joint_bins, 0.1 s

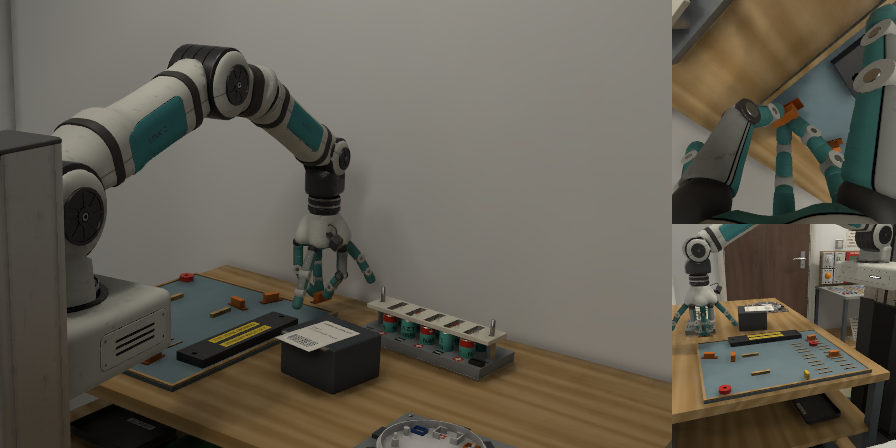R joints 0 64 55 0 61 -77, 770 -5 58, 0 0 -100, 24 97 0, 10, tips 0 -13 147, 103 -33 138, 8 11 147, -8 11 147, -103 -33 137. Torso joints 739. Base. Camera -782 -792 644, 87 43 -26, 45 -89 4

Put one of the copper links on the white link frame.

128 128 128 128 128 128 0 128 128 128 128 128 128 128 128 128 128 128 128 130 128 129 128 128 128 128
